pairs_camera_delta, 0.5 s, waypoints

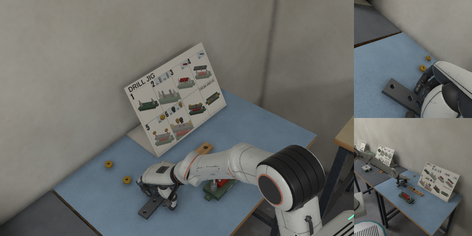R -68 288 1300, 0 72 69, -80 -41 43, 29, tips 23 32 155, 23 102 158, 9 62 105, -14 57 94, -30 55 84. Base. Camera 1082, -4 -74 -67

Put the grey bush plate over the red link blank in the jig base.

position x=+0 y=+5 z=+3 rotation rx=-0.2 ry=-0.1 rz=-0.1 grip=-11 thumb thumb_x=+1 thumb_y=+7 thumb_z=+0 index index_x=+1 index_y=-9 index_z=-2 middle middle_x=+0 middle_y=+0 middle_z=+0 ring ring_x=+0 ring_y=+0 ring_z=+0 little little_x=+0 little_y=+1 little_z=-1 | base forward=+0 left=+0 turn_left=+0.0
